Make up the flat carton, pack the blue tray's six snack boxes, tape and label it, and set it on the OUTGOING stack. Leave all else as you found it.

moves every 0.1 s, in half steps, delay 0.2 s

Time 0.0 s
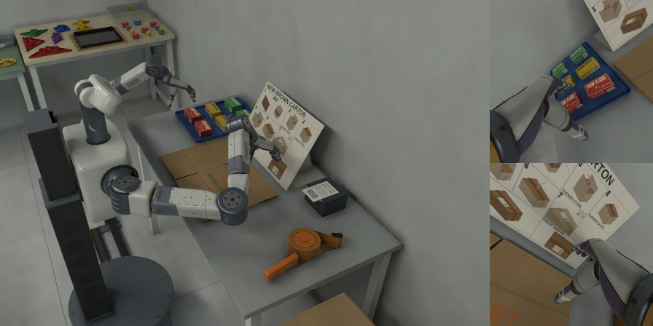C536 R515757605500600500589500546096t515488623i521606624m504606625r487607622l472604602e489735514 L428750710500600500411500454096t515512623i521394624m504394625r487393622l472396602e337745709

hold
R500498500 L500498500
R500490500e500490500 L500492500e500490500
R500480500e500480500 L500482500e500480500
R500472500e500470500 L500470500e498470500
R500464500e500466500 L500462500e500464500
R500456500e500458500 L500456500e502458500
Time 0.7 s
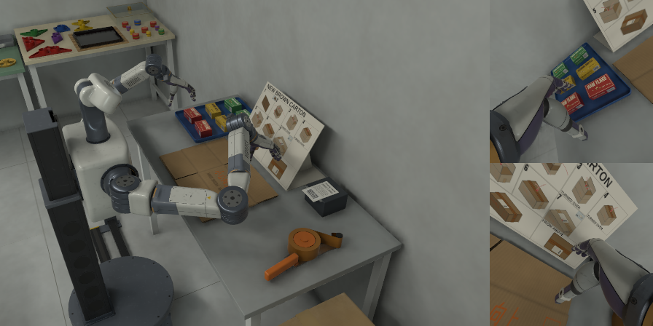C536 R515754605500600500589500546096t515488623i521606624m504606625r487607622l472604602e489731514 L428747710500600500411500454096t515512623i521394624m504394625r487393622l472396602e337742709

R500448500e500452502 L500448500e504454501
R500450500e500454502 L500450500e506458501
R500452500e500454502 L500452500e504458501
R500462500e500460500 L500462500e500462500
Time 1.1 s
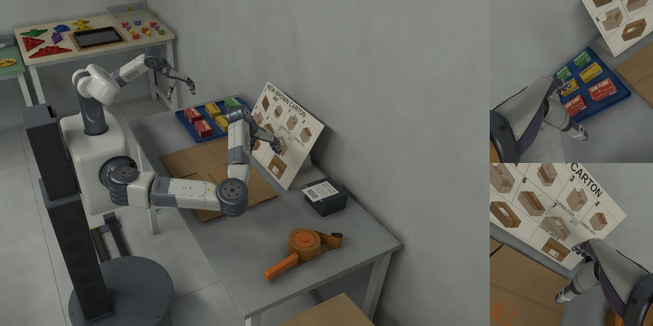C536 R515744605500600500589500546096t515488623i521606624m504606625r487607622l472604602e489722515 L428738710500600500411500454096t515512623i521394624m504394625r487393622l472396602e338733709

R500464500e500464500 L500464500e498464500
R500464500e500466500 L500464500e500466500
R500462500e500464500 L500462500e502464500
R500462500e500460500 L500462500e500462500
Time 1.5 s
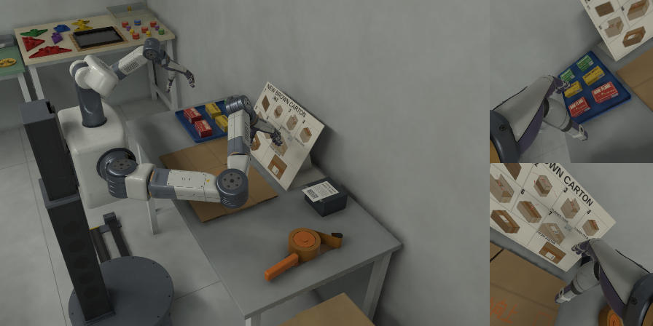C536 R515736605500600500589500546096t515488623i521606624m504606625r487607622l472604602e489714515 L428729710500600500411500454096t515512623i521394624m504394625r487393622l472396602e338725709

R498466500e500462500 L500466500e498462498
R500462500e500460500 L500462500e498458498
R500456500e500456500 L500456500e500454500
R500456500e500458500 L500456500e502458500
